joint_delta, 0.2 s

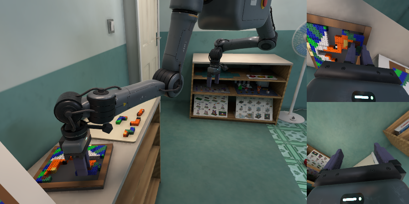R joints -18 43 0 107 -82 -50 96, 267 -379 29, 0 0 -100, 0 100 0, 94. L joints 3 9 92 88 -29 -98 -14, 82 686 60, 0 0 -100, -76 66 0, 19. Torso joints 502. Base. Camera -403 839 481, 67 -62 -40, -69 -72 -2

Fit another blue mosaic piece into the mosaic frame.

L495501495489501511502490 B500500500
